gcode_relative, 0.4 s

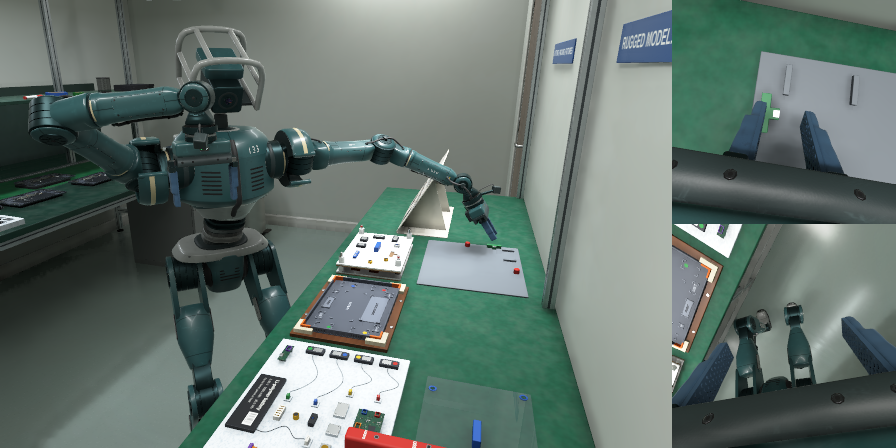R 392 -141 344, 0 0 -100, 0 -100 0, 110. L 296 844 62, 38 41 -83, 67 -74 -5, 36. Base. Camera 1384 -361 616, -83 45 -32, 48 88 0

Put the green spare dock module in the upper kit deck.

T2 G91 G1 X-2.8 Y14.0 Z-16.7 A-0.9 B-2.8 C3.7 S35.8
